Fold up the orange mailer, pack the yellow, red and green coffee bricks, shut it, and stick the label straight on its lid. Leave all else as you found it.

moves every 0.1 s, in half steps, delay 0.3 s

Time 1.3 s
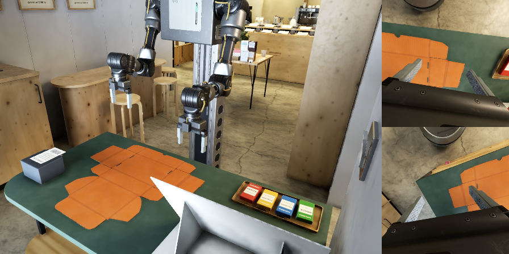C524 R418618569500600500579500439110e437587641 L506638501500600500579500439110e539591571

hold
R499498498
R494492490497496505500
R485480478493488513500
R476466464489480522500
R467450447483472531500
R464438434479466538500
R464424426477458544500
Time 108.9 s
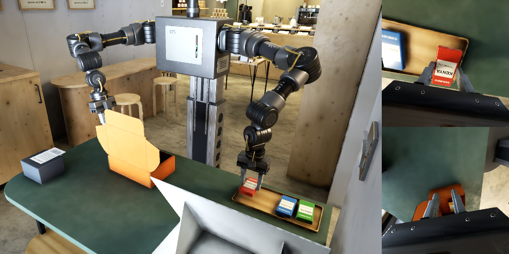C524 R412630531521597487555499583030e368550590 L561656462500600500414500550051e601548487

L401472538500438498500e429492469
L401472538500438500500
L403472539500438500500
L400474540502438500500
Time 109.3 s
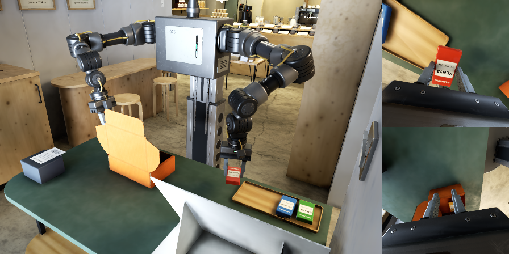C524 R412630531521597487555499583030e368550590 L543649469500600500401500515051e594546484

L401476538502442500500
L401480538500448500500
L401486538500454500500
L400492540500460500500
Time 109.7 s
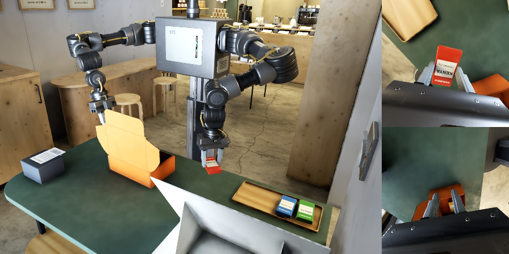C524 R412630531521597487555499583030e368550590 L522643477500600500404500471051e578545478

L401496538500466500500e393502500
L398500540500470500500e388486505
L398502540500472500500e391488511
L398502540500474500500e395502519
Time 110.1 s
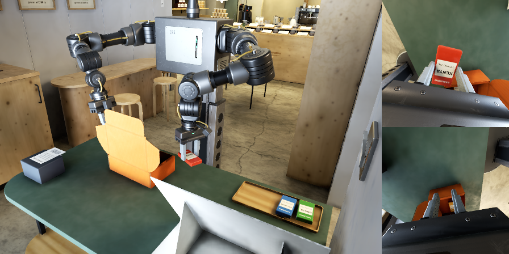C524 R412630531521597487555499583030e368550590 L501640485500600500419500442051e559547476

L396500540500474502500
L403506537500474502500
L416516534500476500500
L436538526500482500500
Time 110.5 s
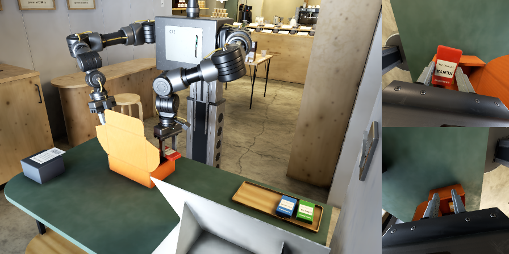C524 R412630531521597487555499583030e368550590 L480641494501600500432501426051e535546478

L466562513
L489572504500498502500
L500566498
L502548499
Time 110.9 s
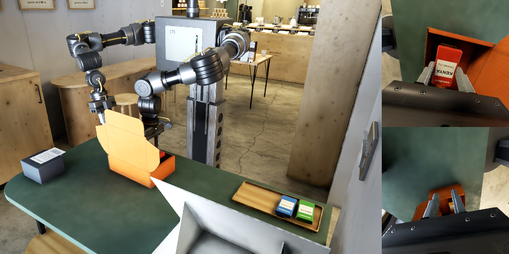C524 R412630531521597487555499583030e368550590 L464646500501600500444501417051e517551485

L502530500
L500514502
L500504500
hold
